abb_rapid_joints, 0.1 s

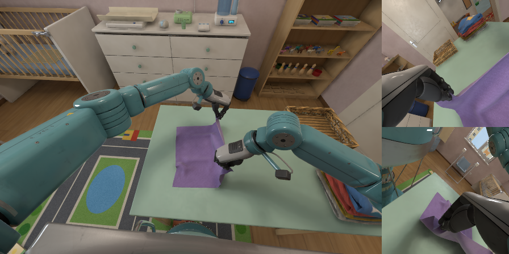R joints 47 43 -58 126 68 -74 -19, 340 -95 907, 1 -9 -100, 4 100 -9, 0, tips 7 40 124, 18 44 123, 4 53 127. L joints 77 1 -80 48 96 -49 -41, 573 -79 905, 1 -8 -100, -25 96 -8, 0, tips 13 -42 125, 24 -47 125, 4 -52 127. Torso joints 326. Base. Camera 137 7 1374, 61 5 -79, 9 -100 0
T_ROB_R: MoveAbsJ [47.0,42.7,-57.6,125.8,68.3,-74.4,-19.3], vmax, fine, tool0;
T_ROB_R: g_MoveTo 0.0;
T_ROB_R: Set_thumb [6.8,40.1,124.2];
T_ROB_R: Set_index [18.1,43.7,122.9];
T_ROB_R: Set_middle [4.1,53.1,126.5];
T_ROB_L: MoveAbsJ [77.4,1.5,-80.3,47.7,96.3,-49.5,-40.5], vmax, fine, tool0;
T_ROB_L: g_MoveTo 0.0;
T_ROB_L: Set_thumb [12.5,-42.2,125.4];
T_ROB_L: Set_index [23.8,-47.2,124.7];
T_ROB_L: Set_middle [3.7,-51.7,126.9];
Set_torso [325.6];
Set_base [0.0,0.0,0.0];

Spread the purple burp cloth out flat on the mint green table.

T_ROB_R: MoveAbsJ [48.6,39.1,-59.4,125.5,66.3,-77.1,-17.0], vmax, fine, tool0;
T_ROB_R: Set_thumb [16.8,61.6,116.7];
T_ROB_R: Set_index [19.2,35.0,119.0];
T_ROB_R: Set_middle [4.7,43.5,121.8];
T_ROB_L: MoveAbsJ [75.9,6.4,-78.7,53.2,96.4,-48.9,-40.9], vmax, fine, tool0;
T_ROB_L: Set_thumb [17.4,-66.1,116.3];
T_ROB_L: Set_index [19.5,-34.3,118.3];
T_ROB_L: Set_middle [4.7,-41.1,121.6];
Set_base [0.1,-0.1,0.0];
